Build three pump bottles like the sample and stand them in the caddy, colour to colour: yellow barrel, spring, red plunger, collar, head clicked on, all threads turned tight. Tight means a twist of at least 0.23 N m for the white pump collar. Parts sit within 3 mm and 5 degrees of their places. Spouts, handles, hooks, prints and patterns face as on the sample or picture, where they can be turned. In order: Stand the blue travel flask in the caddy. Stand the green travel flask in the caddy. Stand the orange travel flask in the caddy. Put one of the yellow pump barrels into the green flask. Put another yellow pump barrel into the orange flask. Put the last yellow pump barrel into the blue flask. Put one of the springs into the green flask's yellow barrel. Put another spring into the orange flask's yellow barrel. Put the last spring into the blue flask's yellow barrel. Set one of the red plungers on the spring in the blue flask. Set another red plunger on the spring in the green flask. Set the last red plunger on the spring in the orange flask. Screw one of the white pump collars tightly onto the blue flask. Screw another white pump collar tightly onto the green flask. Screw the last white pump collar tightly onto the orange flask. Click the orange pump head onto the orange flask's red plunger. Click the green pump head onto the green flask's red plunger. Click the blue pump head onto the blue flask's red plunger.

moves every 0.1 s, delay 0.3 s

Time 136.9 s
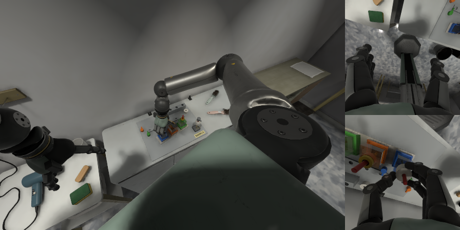C553 R483668349494600498435494424030t500478645i523514644m500526647r477513644e555568357 L424604278501600500578500563126t500576645i523426647m500426647r477426647e378511223 E461553

R500500496500555500500
R499500497500555500500t500509497m500486496
R499500497500555500500t500503499i500499500m500495499e488501501
R499500497500554500500t500499500i500501500m500501500e486495503
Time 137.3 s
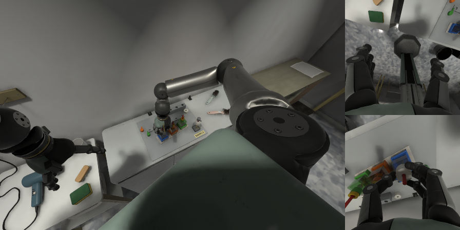C553 R484668348494600504400494507030t500478645i523514645m500526647r477513644e555571356 L424604278501600500578500563126t500576645i523426647m500426647r477426647e378511223 E461553

R499500498501547500500r500501500
R499500498501539500500t500499500i500502500r500502500e488500501
R499499498500523500500t500499500i500502500m500501500r500502500
R500499499500505500500t500497500i500504500m500502500r500504500
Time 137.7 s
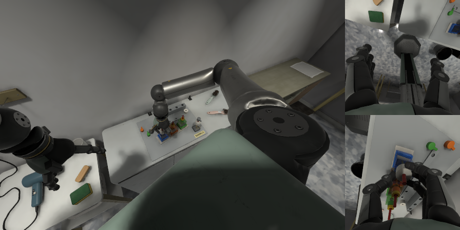C553 R484669347498600507428494569033t500477645i523514645m500528647r477513645e551571356 L424604278501600500578500563126t500576645i523426647m500426647r477426647e378511223 E461553

R501499499500485500500t500493500i500510501m500506500r500510501e499492502
R502499499500469500500t500490499i500513501m500508499r500514501
R501499501499455500500t500493500i500512502m500506500r500512502
R502500501499447500500i500508501m500502500r500508501
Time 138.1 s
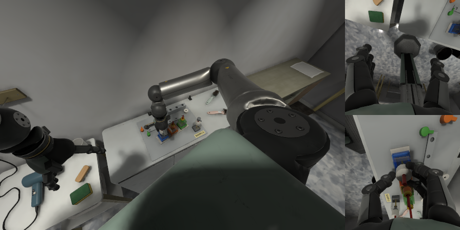C553 R483669347500600507446494584036t500475645i523517645m500529647r477516645e549570357 L424604278501600500578499563126t500576645i523426647m500426647r477426647e378511223 E461553

R501499501499444500500m500499500r500504501e503492501
R501499501499442499500m500497500
R500500501499442499500i500501500m500497500
R500500501499442499500m500497500r500501500
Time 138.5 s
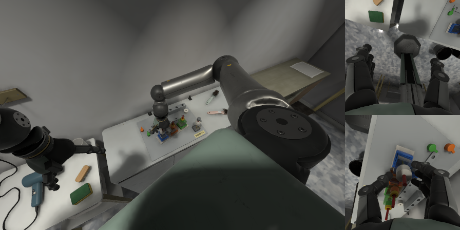C553 R484669348496600505405495531050t500468645i523529646m500535647r477529646e552567357 L424604278501600500578499563126t500576645i523426647m500426647r477426647e378511223 E461553

R499499501499443499500m500497500
R499499501500442499500
R499500500500443499500
R498500499500442499500e486492502
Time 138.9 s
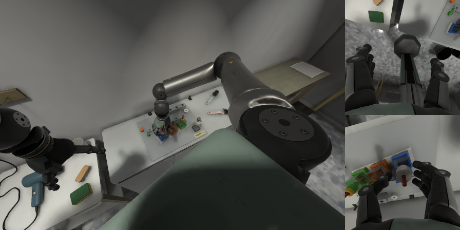C553 R483669348496600499421496439047t500468645i523530646m500532647r477530647e551564358 L424604278501600500578499563126t500576645i523426647m500426647r477426647e378511223 E461553

R498499499501442500500
R498499499501442500500
R499500498501443500500e488489502
R499500498501443500500t500502500i500498500m500498500r500498500
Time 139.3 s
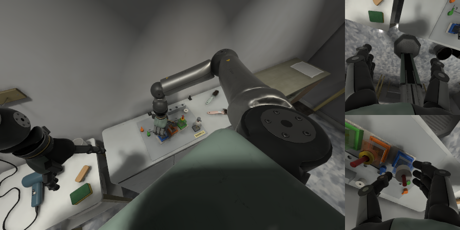C553 R483670349499600498485498401046t500468645i523531646m500531647r477531647e547561359 L424605278501600500578500563126t500576645i523426647m500426647r477426647e378512223 E461553

R499499498501443500500t500506500i500495500m500494500r500495500
R500499497501444500500t500509500i500492500m500491500r500491500
R500499497500452501500t500510500i500490500m500494500r500490500
R500499498500461501500t500505500i500495500m500494500r500495500e493493500
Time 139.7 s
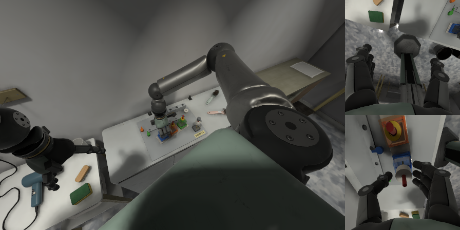C553 R482669348500600499565499424045t500468645i523530646m500530647r477530647e543556359 L424604278501600500578500563126t500576645i523426647m500426647r477426647e378511223 E461553

R500499499500477500500t500500499i500495500m500499500r500495500
Rt500507497i500498499m500494498r500498499
Rt500516495i500494498m500490497r500494498
Rt500522492i500492497m500486496r500491497
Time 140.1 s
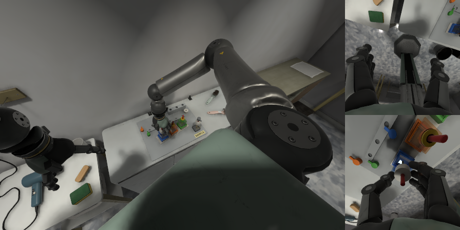C553 R482669348500600500598500480033t500475645i523521646m500526648r477521647e541554359 L424604278501600500578499563126t500576645i523426647m500426647r477426647e378511223 E461553

Rm500485496
Ri500492498m500481494r500494498
Rm500479494
R500499499500502500500t500514495i500493498m500480494r500499500
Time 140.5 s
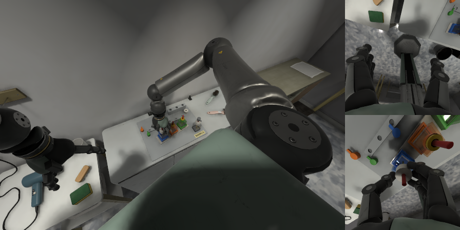C553 R482669348500600500598500482030t500479644i523518645m500527647r477515645e541554359 L424604278501600500578499563126t500576645i523426647m500426647r477426647e378511223 E461553

R500499499500515500500t500511497i500495499m500482495r500502501
R501499500501531500500
R501500500501545500500i500496499
R501500500501553500500e505507500
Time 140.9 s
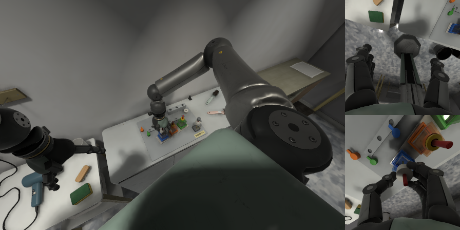C553 R482669348501600500596499473030t500480644i523518645m500527648r477511644e541554359 L424604278501600500578499563126t500576645i523426647m500426647r477426647e378511223 E461553

R502499500500556500500t500513495
R502499500500558500500t500514495i500495498m500482495r500499500
R502499500501557500500t500516494i500494498m500481495r500498500
R502500499501557499500t500515495
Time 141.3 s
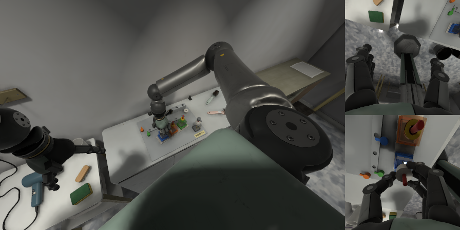C553 R482669348500600500552500415030t500479645i523517646m500527647r477513644e544557359 L424604278501600500578499563126t500576645i523426647m500426647r477426647e378511223 E461553

R502500498500558499500r500499500e504507499
R502499499500559500500
R502499498500557500500t500513496i500496499m500483495r500501500
R502500497500557500500t500512496m500484496
